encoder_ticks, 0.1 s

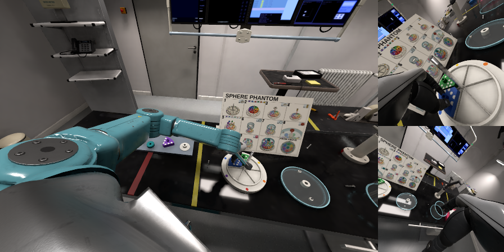R joints 25 116 11 123 110 -73 36, 341 -356 427, 0 0 -100, 100 0 0, 96, tips 15 -12 123, 21 106 124, 4 106 125. L joints 63 33 -82 106 30 -74 72, 488 100 59, 0 -1 -100, -100 8 0, 4, tips 16 -35 124, 16 -63 125, 6 -45 63. Torso joints 451. Base. Head 39 42. Camera 94 53 565, 58 47 -67, 63 -77 0
2337,3371,2173,3453,3295,1220,2460,96,15,-12,123,21,106,124,4,106,125,2764,2423,1117,3249,2385,1201,2868,4,16,-35,124,16,-63,125,6,-45,63,451,0,0,2048,2496,2524

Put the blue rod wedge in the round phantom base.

2337,3371,2173,3452,3295,1220,2460,96,15,-12,123,21,106,124,4,106,125,2765,2423,1118,3250,2386,1199,2867,7,16,-32,124,16,-66,125,6,-45,63,451,0,0,2048,2495,2524
